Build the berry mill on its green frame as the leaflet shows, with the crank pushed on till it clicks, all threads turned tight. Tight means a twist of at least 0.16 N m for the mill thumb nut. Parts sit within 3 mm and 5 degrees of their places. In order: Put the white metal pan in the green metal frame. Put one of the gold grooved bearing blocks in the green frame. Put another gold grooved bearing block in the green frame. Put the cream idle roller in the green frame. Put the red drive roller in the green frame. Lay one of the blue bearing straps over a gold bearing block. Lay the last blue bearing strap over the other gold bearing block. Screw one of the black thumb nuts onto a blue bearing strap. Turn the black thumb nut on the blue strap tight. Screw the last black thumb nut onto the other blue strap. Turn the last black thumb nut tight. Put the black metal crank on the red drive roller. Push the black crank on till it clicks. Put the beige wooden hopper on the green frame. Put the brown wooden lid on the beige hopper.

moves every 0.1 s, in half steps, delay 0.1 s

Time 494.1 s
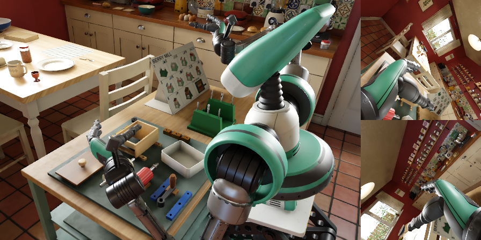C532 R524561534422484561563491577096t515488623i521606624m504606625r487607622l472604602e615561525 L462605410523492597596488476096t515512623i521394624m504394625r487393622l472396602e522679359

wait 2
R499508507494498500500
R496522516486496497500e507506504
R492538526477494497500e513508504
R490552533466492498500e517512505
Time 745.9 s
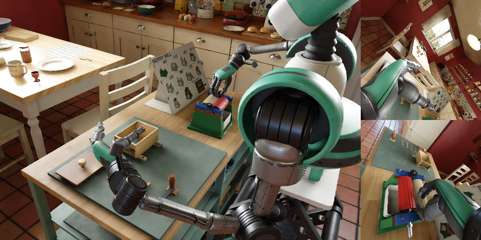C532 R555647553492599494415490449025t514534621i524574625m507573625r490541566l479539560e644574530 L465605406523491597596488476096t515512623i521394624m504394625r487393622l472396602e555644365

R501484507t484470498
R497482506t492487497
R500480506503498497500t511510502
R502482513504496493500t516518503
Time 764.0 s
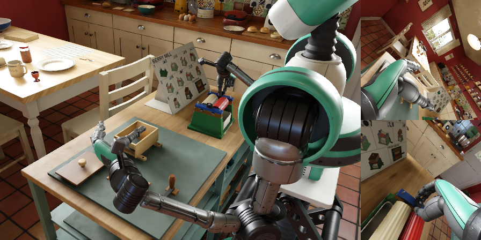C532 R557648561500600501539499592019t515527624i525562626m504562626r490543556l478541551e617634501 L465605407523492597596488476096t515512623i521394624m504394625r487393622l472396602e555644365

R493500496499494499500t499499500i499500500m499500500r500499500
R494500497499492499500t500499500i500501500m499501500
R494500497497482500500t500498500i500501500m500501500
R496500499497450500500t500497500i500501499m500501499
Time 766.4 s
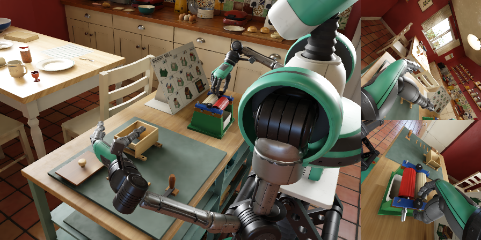C532 R557648561500600501426500432040t515519624i523575625m506572624r490540566l478539560e632608524 L465605407523492597596488476096t515512623i521394624m504394625r487393622l472396602e555644365

Rt500505500i500496500m500497501
R500502500499502499500t500505500
Rt500504500i500496500m500496500
R500502500501504499500t500504500i500496500m500496500
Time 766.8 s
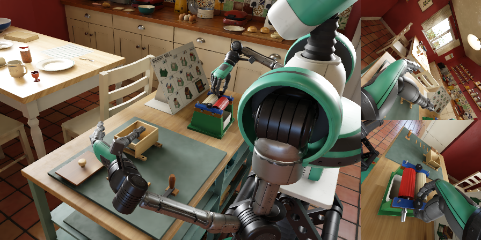C532 R556648560500600500426500433032t515523624i523571625m506569625r490540566l478539560e632609524 L465605407523492597596488476096t515512623i521394624m504394625r487393622l472396602e554644365

R500502500501504499500t500499500i500496500m500496500
R500500500500506500500i500496501m500496501
R500500500500508500500i500496501m500496501
R500500500500518500500i500495500m500495500
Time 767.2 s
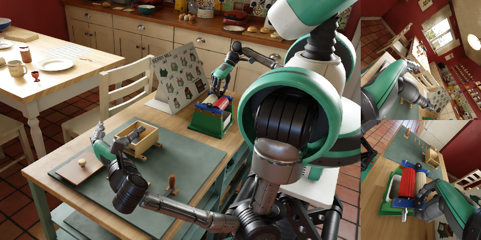C532 R556648561500600500424500435028t515523624i523567626m506564625r490540566l478539560e633609524 L465605407523492597596488476096t515512623i521394624m504394625r487393622l472396602e554644365

R500500500500550500500i500493500m500494500
R500500500500584500500i500493500m500497500e558524458
R501500501500600500500t501511498i499495498m500495498r500500499l501500499
R501500501501604501500t502523494i499492496m499490494r500500497l501500497
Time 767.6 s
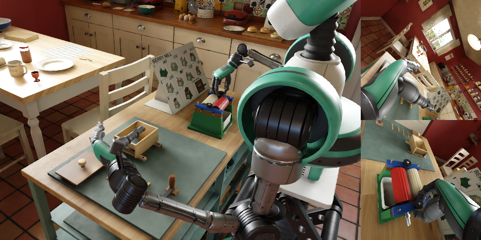C532 R556648560501600500404501472025t515521624i524561626m507561626r490540566l478539560e640611519 L465605407523492597596488476096t515512623i521394624m504394625r487393622l472396602e554644365

R501500501503604500500t503530490i498488494m499486492e538532447
R500500500500604500500t503528491r500500497
R500498500500604500500i497487495m499484493r500500497l500500498
R499498499500604500500t504527491l500500498e480540469
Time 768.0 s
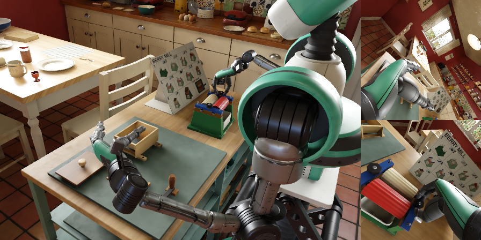C532 R557648561501600500411501545021t514525624i524561625m506561625r490540563l479539557e648618509 L465605407523492597596488476096t515512623i521394624m504394625r487393622l472396602e555644365

R500500497503606500500r500500497l501500498
R500498497501606499500r500500497l501501498
R499498496500604500500
R497498497500604500500i498486495r500501497l500500498
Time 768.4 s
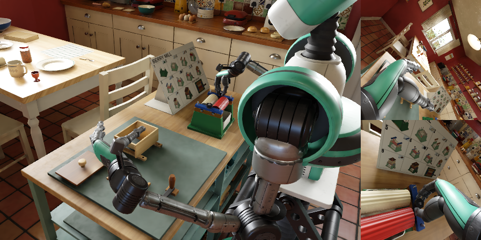C532 R557648561500600500465500594020t514526624i523561625m506561626r490540559l479540554e641626504 L465605407523492597596488476096t515512623i521394624m504394625r487393622l472396602e555644365

R496498496500604497500l500500498
R497498494500598497500
R494498494499564499500
Rr499501499l500501499
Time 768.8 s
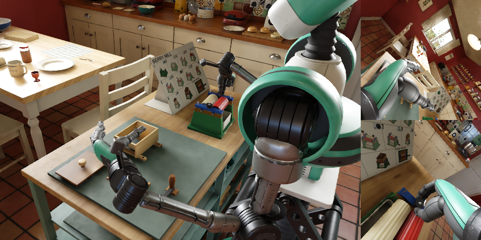C532 R557648561500600501534499594020t514526624i524562625m506562626r491541557l479540552e622632504 L465605407523492597596488476096t515512623i521394624m504394625r487393622l472396602e555644365

R494498494499504499500
hold
hold
R494498494499496499500t504520495i498489497m500487494r500501500l500501500
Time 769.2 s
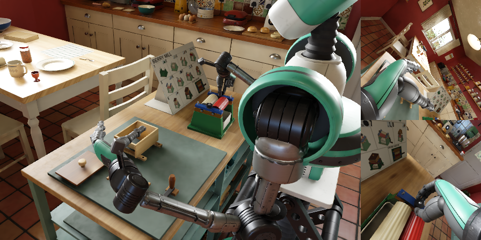C532 R557648561500600501539499592020t514526624i524562625m506562626r490542556l478541551e619632504 L465605407523492597596488476096t515512623i521394624m504394625r487393622l472396602e555644365

R494498494499494499500t501507499i499496499m500495498l500501500
R496498496497492500500t500499500i500501500m500501500r500499500l500499500
R494498497497484500500t500498500r500499500l500499500
R494500497499450499500t500498499i500501499m500501499
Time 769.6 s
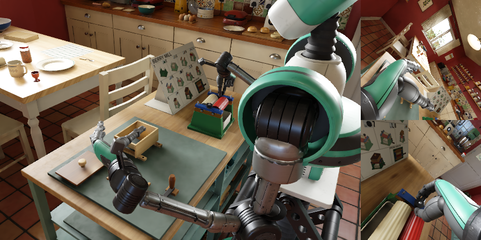C532 R557648561500600501536499593024t514525624i524564626m506564627r490542556l478541551e619632504 L465605407523492597596488476096t515512623i521394624m504394625r487393622l472396602e555644365

R497500497499416499500t500498499i500501499m500501499e585482505
R499500499497396500500t500495500i500507500m500505499r500500501l501500501
R500500500497394500500t500491501i500511500m500511499r500500504l501499504
R500500500500394500500t501490501i500509500m501510499r500501505l501499503
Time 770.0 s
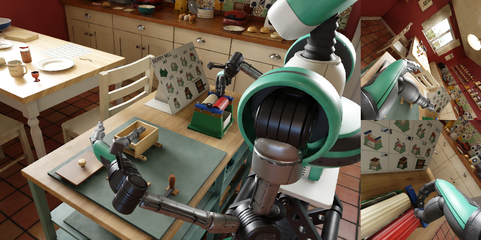C532 R556648561501600500469500595032t515523623i524570625m505570626r490541558l478541553e638627504 L465605407523492597596488476096t515512623i521394624m504394625r487393622l472396602e554644365

R501502499500392500500t500490501m501505500r500499506l500499506
R503506500497392500500t498491501r500500504
R504506501497394500500t496491501m500499500l500499504
R503504503499394501500t497497501r500500502l501500502
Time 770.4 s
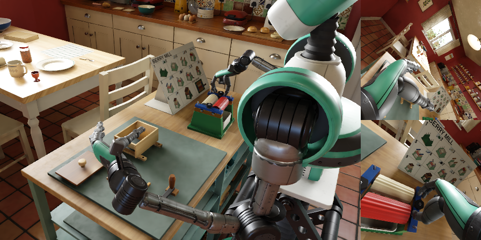C532 R556648560501600500417501555046t516514624i524575625m506576625r490541563l478539558e647620507 L465605407523492597596488476096t515512623i521394624m504394625r487393622l472396602e554644365

R500500500499394501500t499505500r500500502e488462544
R499498499499392501500t500506500
R497500494497392500500i501501501r500499501
R497500494497392500500t500502500i502505502
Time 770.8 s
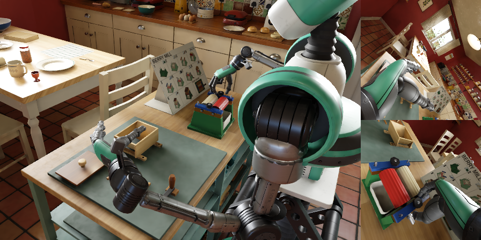C532 R557648561501600501401501483041t515517625i523570624m506575625r490541565l479539559e646612516 L465605407523492597596488476096t515512623i521394624m504394625r487393622l472396602e555644365

R499500499497400500500i501507502
R501500499497436500500t500501500i501506501
Ri500501500m501504502
R501502499500496500500i500499500
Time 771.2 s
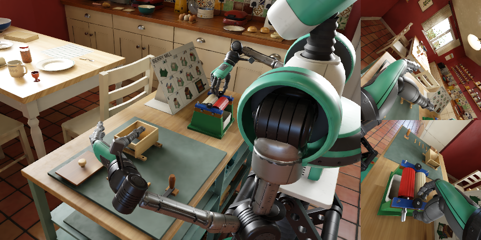C532 R556648561500600500426500433041t515518625i524577626m506572624r490540566l479539559e633606525 L465605407523492597596488476096t515512623i521394624m504394625r487393622l472396602e555644365

Rm501505502
hold
Rm501506502
Rt500504499i500495499m500500501
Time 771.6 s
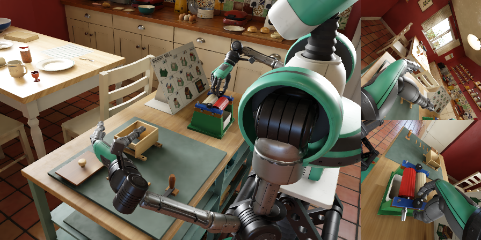C532 R556648561499600500426500432040t515518625i524575626m506572625r490540566l479539559e633606525 L465605407523492597596488476096t515512623i521394624m504394625r487393622l472396602e555644365

R501502499t500506500i500493500m500497501
R503502497500502497500i500493500m500496501
Rt500504500i500494500m500496501
R500502500501504499500t501500500i500493500m500495501
